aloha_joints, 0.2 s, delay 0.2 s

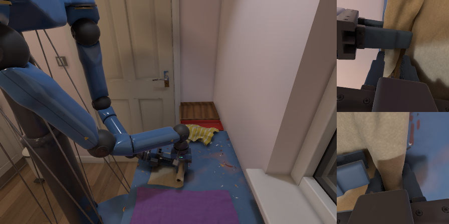R joints -28 19 67 0 -85 -59, 492 2 837, 0 0 -100, 100 -6 0, 32. L joints -46 -12 75 -98 -41 24, 453 40 855, 96 -5 -26, -26 2 -96, 30. Torso joints 790. Base. Camera 494 -612 1504, -7 87 -48, 100 6 -5
[-0.802, -0.208, 1.305, -1.705, -0.722, 0.416, 0.31, -0.486, 0.328, 1.164, 0.001, -1.488, -1.026, 0.34, 0.790, 0.000, 0.000, 0.000]

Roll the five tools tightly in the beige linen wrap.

[-0.802, -0.207, 1.305, -1.705, -0.722, 0.415, 0.31, -0.487, 0.327, 1.162, 0.001, -1.485, -1.025, 0.31, 0.790, 0.000, 0.000, 0.000]
